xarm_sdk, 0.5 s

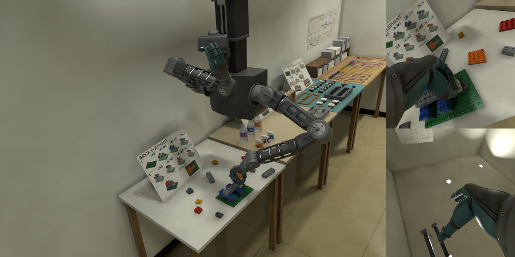R 396 159 1603, 11 -41 91, 63 73 25, 96, tips 15 -12 123, 21 106 124, 4 106 125, -13 107 122. L 244 178 820, -3 0 -100, -4 100 0, 27, tips 14 -25 124, 24 -66 125, 6 -67 125, -10 -43 56. Base. Camera 1350 999 1862, -62 -64 -44, -68 73 -11
right.set_servo_cartesian([396.3, 159.1, 1602.8, 15.6, 19.9, -35.5])
right.set_gripper_position(850)
right.move_thumb(15.0, -12.0, 123.1)
right.move_index(21.1, 105.6, 124.2)
right.move_middle(4.0, 106.3, 125.3)
right.move_ring(-12.5, 106.7, 121.6)
left.set_servo_cartesian([243.6, 177.6, 819.6, 179.9, -1.9, -177.8])
left.set_gripper_position(235)
left.move_thumb(13.9, -24.8, 123.8)
left.move_index(23.6, -65.7, 125.3)
left.move_middle(5.9, -67.0, 124.9)
left.move_ring(-10.0, -43.3, 55.9)
base.move(0.0, 0.0, 0.0)

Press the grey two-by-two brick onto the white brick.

right.set_servo_cartesian([396.3, 159.2, 1602.7, 15.6, 19.9, -35.5])
right.move_thumb(14.9, -12.0, 123.1)
left.set_servo_cartesian([244.5, 171.7, 849.5, 180.0, -1.9, -179.1])
left.set_gripper_position(676)
left.move_thumb(14.7, 4.4, 124.0)
left.move_index(23.7, -96.7, 125.4)
left.move_middle(5.9, -94.9, 125.5)
left.move_ring(-10.0, -40.7, 62.6)
base.move(-0.1, 0.0, 0.0)
